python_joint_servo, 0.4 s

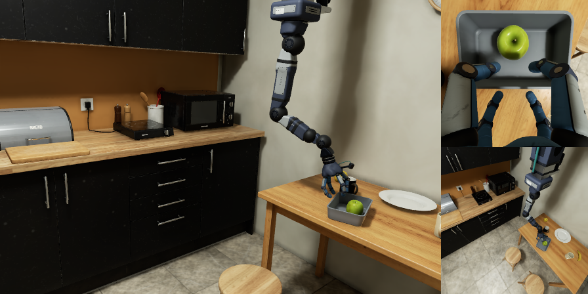R joints 75 -13 87 -2 -51 134, 86 -288 846, 12 -37 -92, -87 40 -28, 71, tips 0 -44 147, 44 0 147, 0 44 146, -44 0 147. Torso joints 593. Base. Camera -1336 -1073 1431, 63 74 -25, 77 -64 5
arm.servo_j([1.309, -0.229, 1.524, -0.035, -0.895, 2.334])
arm.gripper.move(0.071)
arm.move_thumb(0.000, -0.044, 0.147)
arm.move_index(0.044, 0.000, 0.147)
arm.move_middle(0.000, 0.044, 0.146)
arm.move_ring(-0.044, 0.000, 0.147)
torso.move(0.593)
base.move(0.000, 0.000, 0.000)

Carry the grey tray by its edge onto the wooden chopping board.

arm.servo_j([1.324, -0.214, 1.323, -0.040, -0.696, 2.319])
arm.gripper.move(0.056)
arm.move_thumb(0.000, -0.035, 0.147)
arm.move_index(0.036, 0.000, 0.147)
arm.move_middle(0.000, 0.036, 0.146)
arm.move_ring(-0.036, 0.000, 0.147)
